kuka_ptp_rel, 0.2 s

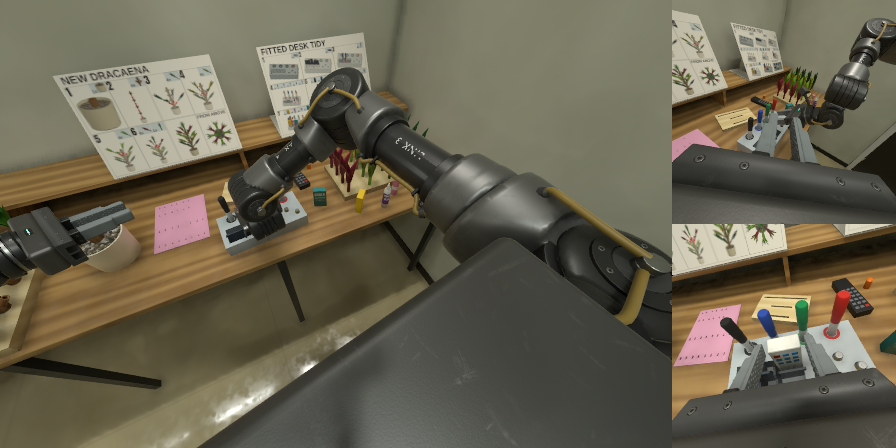R joints 92 6 -123 96 -60 -58 3, 655 -92 134, 84 -5 -55, -5 -100 2, 55. L joints 80 58 -90 112 -9 14 -101, 567 143 326, 34 -92 -21, -94 -35 0, 19. Torso joints 710. Base. Head -32 52. Camera 114 -40 659, 52 -33 -79, -53 -85 0

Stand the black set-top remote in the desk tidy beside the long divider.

R: PTP_REL {A1 2.36, A2 1.05, A3 3.16, A4 3.84, A5 -6.80, A6 1.85, A7 4.15}
L: PTP_REL {A1 -0.01, A2 -0.03, A3 -0.01, A4 -0.05, A5 0.00, A6 0.02, A7 -0.01}
